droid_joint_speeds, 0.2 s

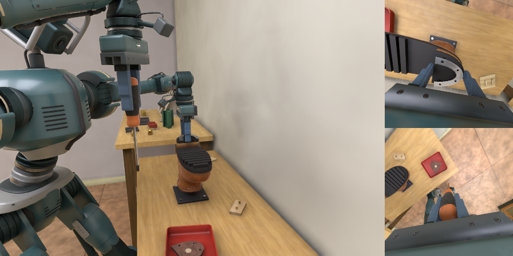R joints 123 36 -91 94 -61 105 -124, 421 -151 408, 0 1 -100, 10 -99 -1, 27. L joints 97 68 -89 121 -84 95 83, 379 280 222, 1 1 -100, -49 87 0, 70. Torso joints 330. Base. Camera 685 -585 469, -30 93 -23, 95 30 -3

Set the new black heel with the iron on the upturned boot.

[0.00, 0.00, 0.00, 0.00, 0.00, 0.00, 0.00, 1.00, -0.04, 0.00, -0.02, 0.00, -0.04, -0.04, 0.00, 0.38, 0.000, 0.000, 0.000, 0.00]
